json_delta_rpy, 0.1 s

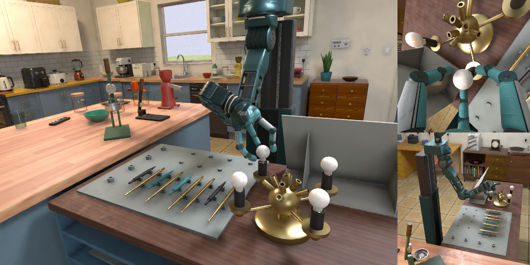R 491 134 172, 5 49 -87, -9 -86 -49, 53, tips 0 -35 152, 30 18 152, -30 17 153. Base. Camera 1201 335 481, -82 -48 -31, -49 87 -6

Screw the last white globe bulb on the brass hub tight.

{"arm": {"rotation": {"roll": -0.1, "pitch": -0.1, "yaw": 1.6}}}
